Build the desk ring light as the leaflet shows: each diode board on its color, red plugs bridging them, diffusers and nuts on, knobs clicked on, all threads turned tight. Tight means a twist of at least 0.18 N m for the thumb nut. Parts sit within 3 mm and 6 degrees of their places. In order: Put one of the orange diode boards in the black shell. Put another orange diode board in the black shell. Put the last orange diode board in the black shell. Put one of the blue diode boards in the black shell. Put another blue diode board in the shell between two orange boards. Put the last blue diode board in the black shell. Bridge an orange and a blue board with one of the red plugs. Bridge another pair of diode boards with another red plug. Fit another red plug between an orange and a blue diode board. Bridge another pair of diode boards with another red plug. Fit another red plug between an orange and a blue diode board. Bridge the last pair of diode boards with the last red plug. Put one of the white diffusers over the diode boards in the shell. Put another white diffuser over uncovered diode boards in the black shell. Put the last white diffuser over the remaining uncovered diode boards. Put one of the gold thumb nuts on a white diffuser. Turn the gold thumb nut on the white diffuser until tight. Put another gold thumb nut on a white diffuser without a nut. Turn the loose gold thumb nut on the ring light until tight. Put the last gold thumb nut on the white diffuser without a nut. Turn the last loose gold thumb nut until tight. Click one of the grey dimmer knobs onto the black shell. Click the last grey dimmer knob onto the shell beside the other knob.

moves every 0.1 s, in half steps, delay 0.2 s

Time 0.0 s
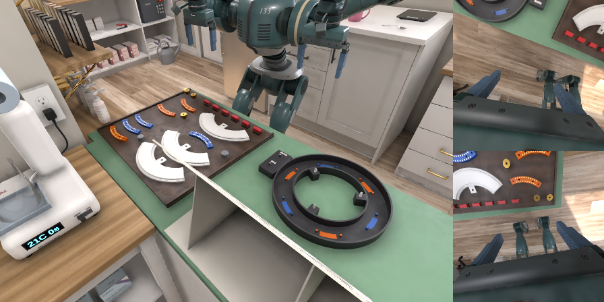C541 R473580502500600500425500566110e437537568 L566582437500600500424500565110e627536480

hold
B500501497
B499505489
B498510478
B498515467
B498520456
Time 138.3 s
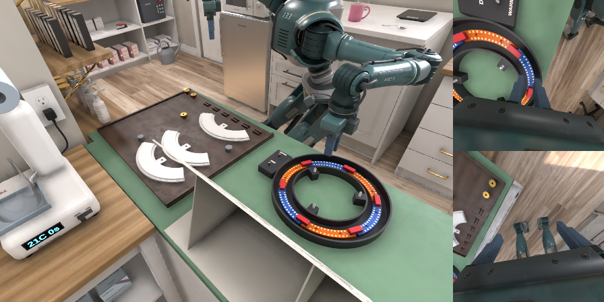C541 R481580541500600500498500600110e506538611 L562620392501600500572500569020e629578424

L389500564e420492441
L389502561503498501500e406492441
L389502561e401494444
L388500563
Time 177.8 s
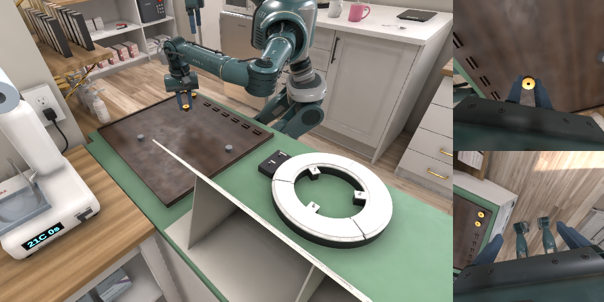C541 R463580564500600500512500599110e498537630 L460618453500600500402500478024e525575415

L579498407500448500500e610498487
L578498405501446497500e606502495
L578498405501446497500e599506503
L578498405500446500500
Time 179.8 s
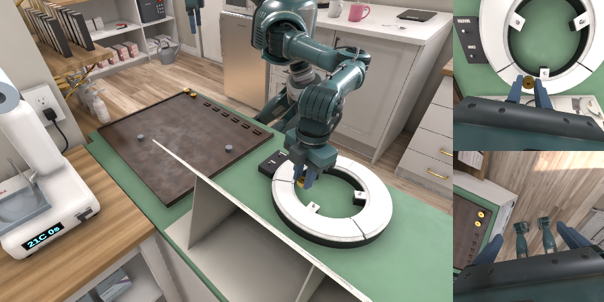C541 R463580564500600500512500599110e498537630 L543616354500600500556500417024e579572419

L509498484
L501498494498498501500
hold
L498500501500500500500
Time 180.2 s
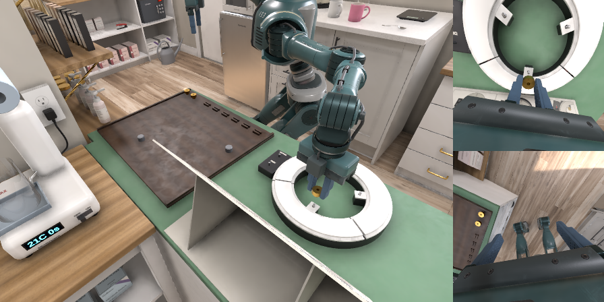C541 R463580564500600500512500599110e498537630 L546616349500600500563500422024e576571418

hold
hold
hold
L500504500
L499510498
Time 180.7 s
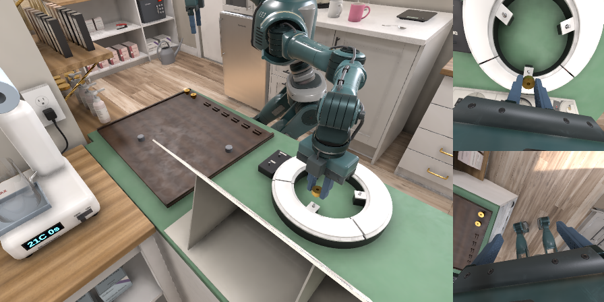C541 R463580564500600500512500599110e498537630 L546616349500600500563500422024e576571418

L499518498500502500500
L498526501
L501532502
L500530500
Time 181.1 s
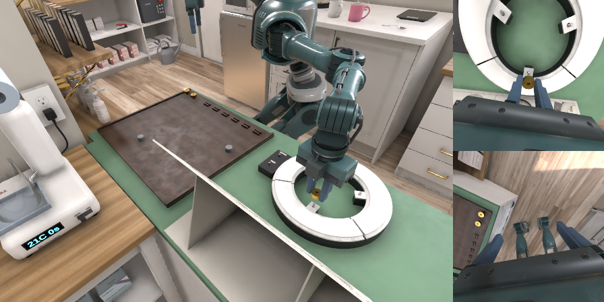C541 R463580564500600500512500599110e498537630 L546619349500600500562500422024e576572418

L500522500
L500514500
L500512500
L500516500
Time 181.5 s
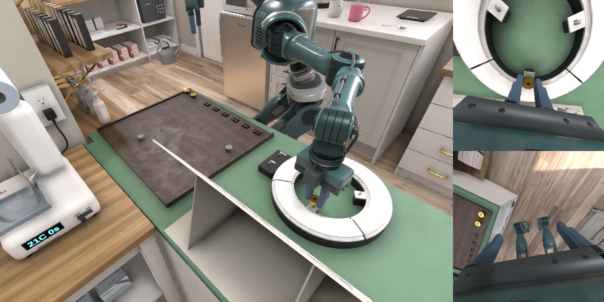C541 R463580564500600500512500599110e498537630 L546624349500600500562500422024e576574418

hold
hold
L500502500
L500486500
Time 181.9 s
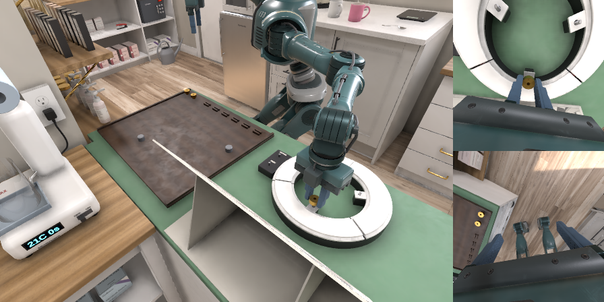C541 R463580564500600499512501599110e498537630 L546624349500600499562499422024e576574418

L500468500
L501456502
L503466501
L502482499503498501500
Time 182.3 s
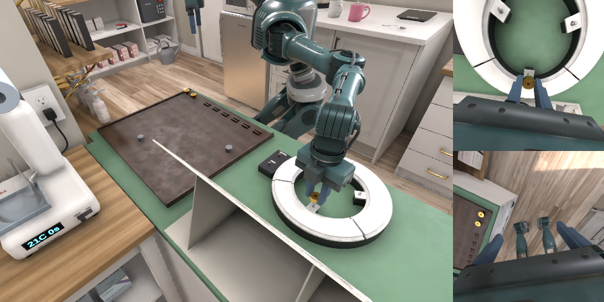C541 R463580564500600500512500599110e498537630 L546618349500600500562500422024e576572418

L500492500
hold
hold
hold
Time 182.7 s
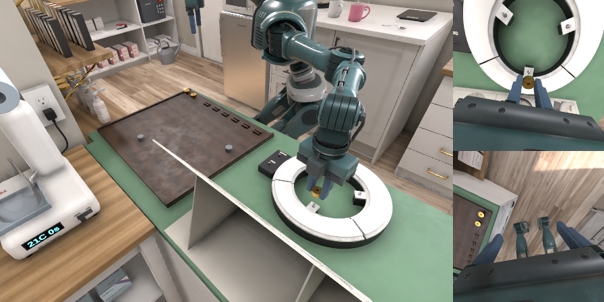C541 R463580564500600500512500599110e498537630 L546616349500600501563501422024e575571418

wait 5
L502500499
hold
hold
hold
L500502500499502498500
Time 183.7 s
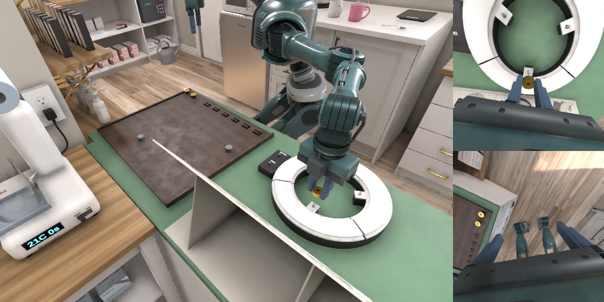C541 R463580564500600500512500599110e498537630 L547616349500600501563501422024e575571418

L502508499
L502518499
L500526500
L500530500
L500528500
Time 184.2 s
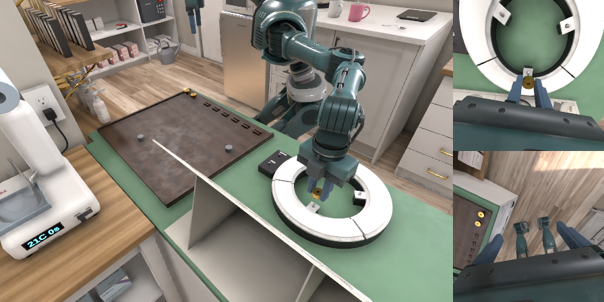C541 R463580564500600500512500599110e498537630 L547619349501600501562500422024e575572418

L500522500
L500514500
L500510500
L500512500
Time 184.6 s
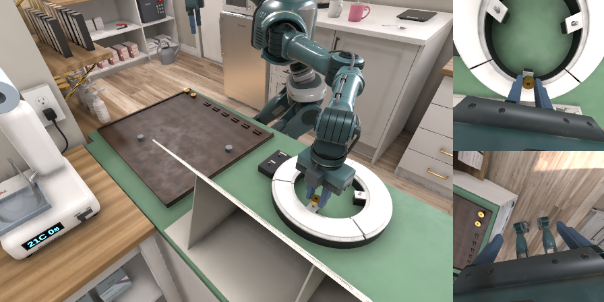C541 R463580564500600500512500599110e498537630 L547624349500600500562500422024e576574418

L500508500
hold
hold
L501504502499548498500
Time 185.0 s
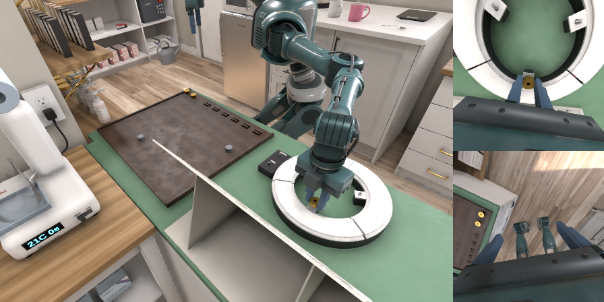C541 R463580564500600500512500599110e498537630 L547625349500600501562500422024e576575418

L503504501499596498500
L501504502499618498500
L500504500501620497500
L500504500501620497500
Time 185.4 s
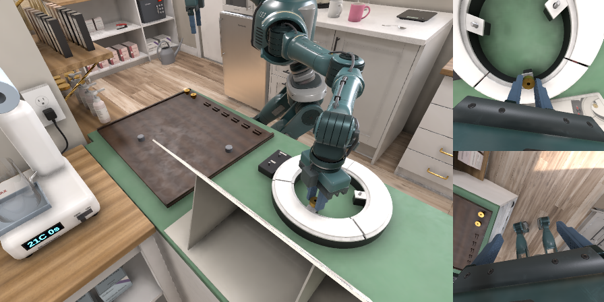C541 R463580564500600500512500599110e498537630 L547625349500600500512500401024e576575418

L500504500501622497500
L501504502499622498500
L501504502499622498500
L501504502501620497500
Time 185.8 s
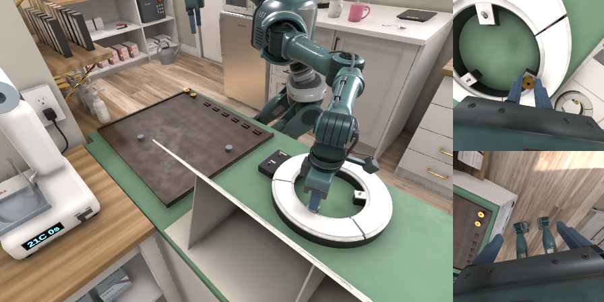C541 R463580564500600500512500599110e498537630 L547625349500600499432499427024e577574418

L500504500501620497500
L501502502501622497500
L503502501501620497500
L503502501501620497500
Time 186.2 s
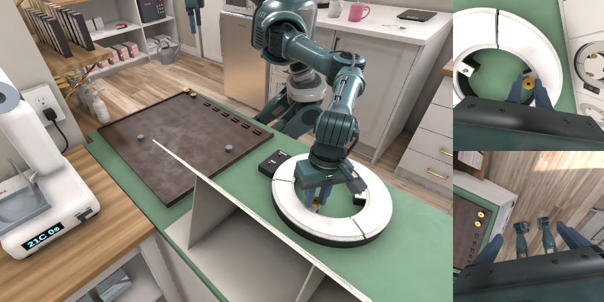C541 R463580564500600500512500599110e498537630 L546625349499600499401499517024e577574418

L503502501501620497500
L503502501501620497500
L503502501499620496500
L503502501499622496500
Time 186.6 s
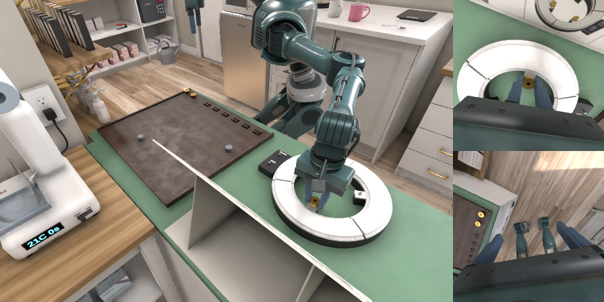C541 R463580564500600500512500599110e498537630 L546625349498600500440499580024e577574418

L503502501498620497500
L503502501499618498500
L503502501499620498500
L504502499499620498500
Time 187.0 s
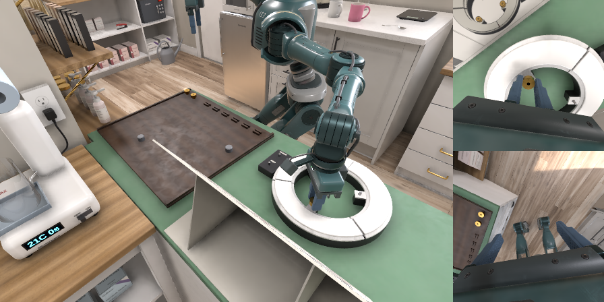C541 R463580564500600500512500599110e498537630 L546626349499600501523500597024e576574418

L504502499498620497500
L503502498498618497500
L502502499499612498500
L502502499499572498500
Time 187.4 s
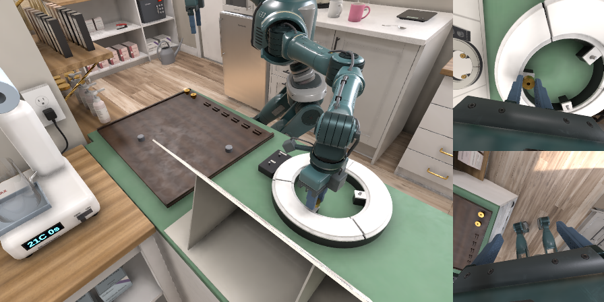C541 R463580564500600500512500599110e498537630 L546626349499600501593500536024e576574418

L502502499499528498500
hold
hold
L502502499499500498512
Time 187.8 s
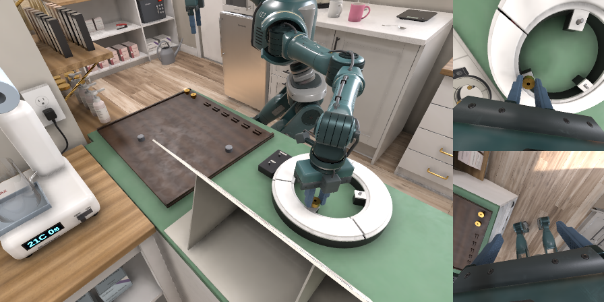C541 R463580564500600500512500599110e498537630 L546626349500600501599500514024e576574418

hold
hold
L500500500500498500500
L500500500500490500500
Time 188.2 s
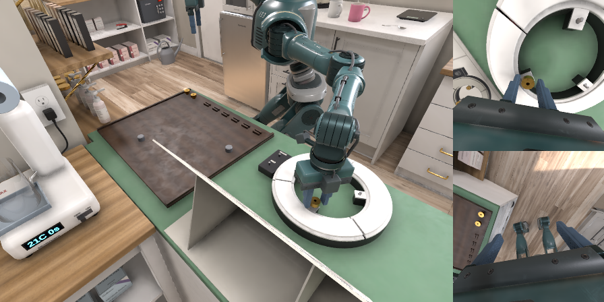C541 R463580564500600500512500599110e498537630 L547626349500600500599500514036e576574418

L500500500500452500500
L500500500500408500500
L500498500501386502500
L499498498499380503500
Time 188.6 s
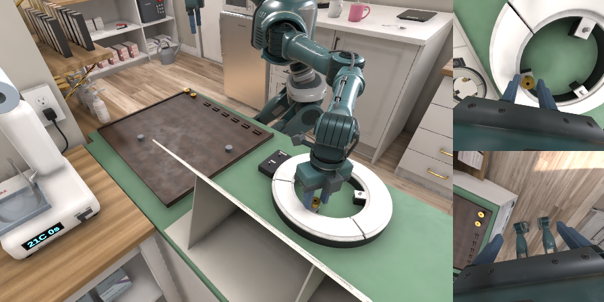C541 R463580564500600500512500599110e498537630 L547626349500600500588500547036e576574418

L499500498498380501500
L500500500500382500500
L500500500501380502500
L500500500501380502500
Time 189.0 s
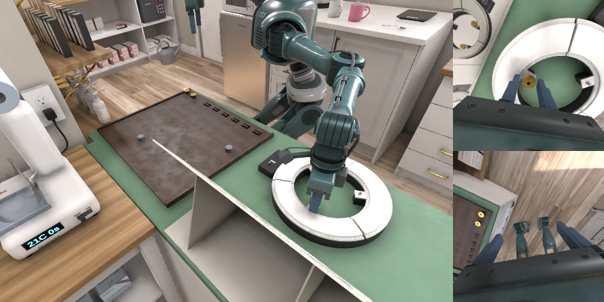C541 R463580564500600500512500599110e498537630 L547626349500600500522500598036e576574418

L500500500501380502500
L500500500501380502500
L500500500498380501500
L500500500498380501500
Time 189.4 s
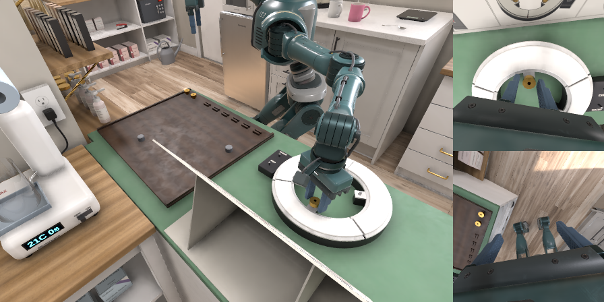C541 R463580564500600500512500599110e498537630 L547626349499600500439499579036e576574418

L500500500501380502500
L500500500501380502500
L500500500500380500500
L500500500500380500500
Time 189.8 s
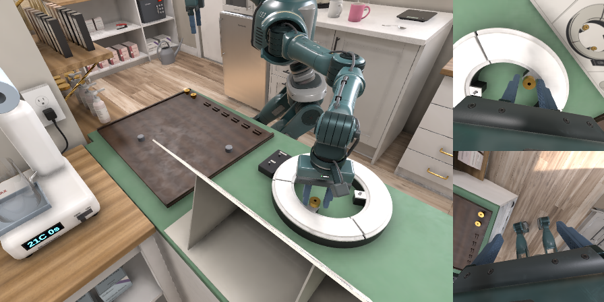C541 R463580564500600500512500599110e498537630 L547626349500600500400500504036e576574418

L500500500499382503500
L500500500499382503500
L501500502500380500500
L500500500500380500500
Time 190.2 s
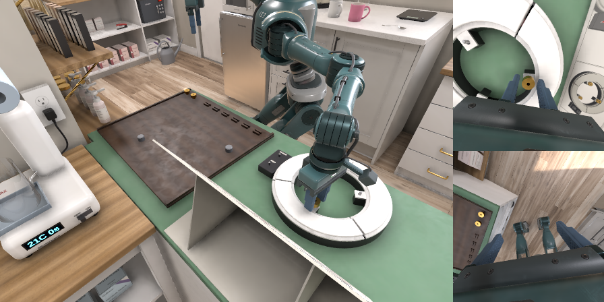C541 R463580564500600500512500599110e498537630 L547626349500600499433500426036e577575418

L500500500500382500500
L500500500499380503500
L500500500499382503500
L500498500498388501464
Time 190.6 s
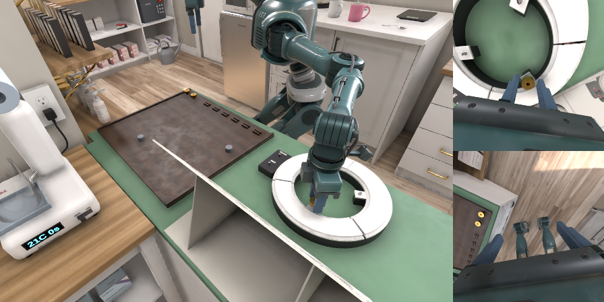C541 R463580564500600500512500599110e498537630 L547626349501600500513500401036e576575418

L498498501500428500500
L500500500
L500500500500496500500
hold
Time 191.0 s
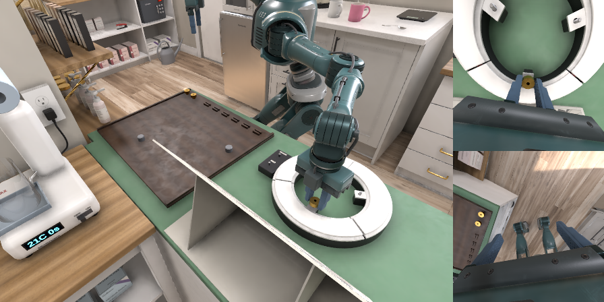C541 R463580564500600500512500599110e498537630 L547625349501600500562500422024e576575418

hold
L502502499500508500500
L502502499500548500500
L502502499500592500500
L500502500499616498500
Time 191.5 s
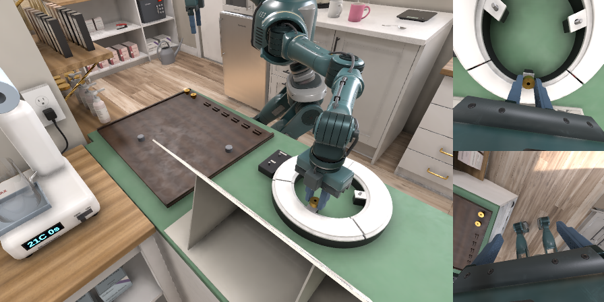C541 R463580564500600500512500599110e498537630 L547625349501600500558500418024e576575418

L500502500499620498500
L500502500501620497500
L500502500501620497500
L500502500499620498500
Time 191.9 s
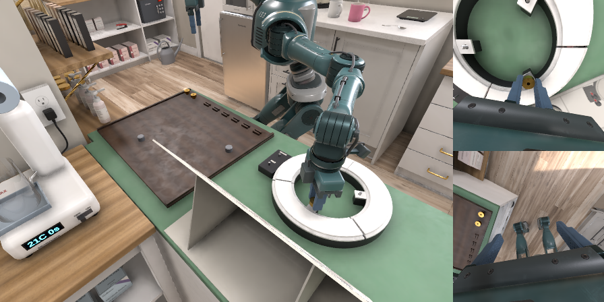C541 R463580564500600500512500599110e498537630 L547625349500600500479500402024e576575418

L500502500500620500500
L500502500501620497500
L501502502501620497500
L501502502501618497500
